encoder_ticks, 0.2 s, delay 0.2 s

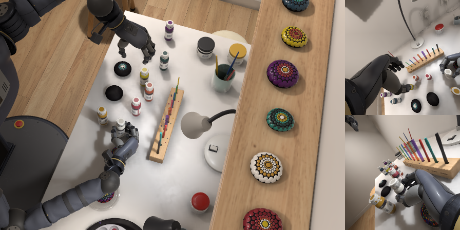R joints 43 22 -52 83 111 -50 11, 493 85 56, -58 76 -29, 79 61 0, 26, tips 16 26 124, 21 67 125, 4 66 126, -13 65 122, -28 63 109. L joints 110 56 -75 115 80 -96 60, 498 226 296, 0 0 -100, -100 -5 0, 54, tips 15 -12 124, 21 -81 125, 4 -81 125, -12 -82 122, -28 -84 110. Torso joints 543. Camera 730 -508 1375, -5 47 -88, 96 26 9
2541,2298,1451,2997,3315,1484,2173,26,16,26,124,21,67,125,4,66,126,-13,65,122,-28,63,109,3296,2680,1189,3353,2962,961,2726,54,15,-12,124,21,-81,125,4,-81,125,-12,-82,122,-28,-84,110,543

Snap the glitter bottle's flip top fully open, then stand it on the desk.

2545,2300,1451,3000,3314,1484,2180,11,19,61,109,20,49,119,5,54,121,-13,60,120,-28,64,109,3292,2665,1185,3361,2954,958,2752,54,15,-12,124,21,-82,125,4,-81,125,-12,-82,122,-27,-85,109,543
